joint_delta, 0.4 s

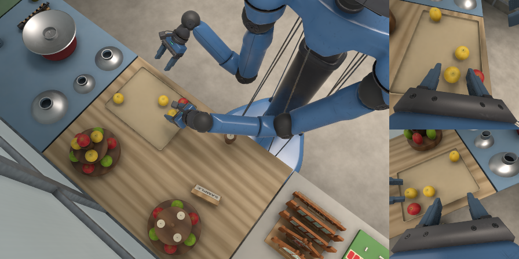R joints 81 -8 136 39 -104 132, 263 -513 127, 65 -18 -74, -26 -97 1, 61. L joints -51 27 77 31 -69 137, 396 -347 72, -3 -72 -69, -100 5 0, 61. Torso joints 646. Base. Camera 760 61 1373, -26 -21 -94, -62 78 0

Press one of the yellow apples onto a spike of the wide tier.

L498501476503520490500 B500500500
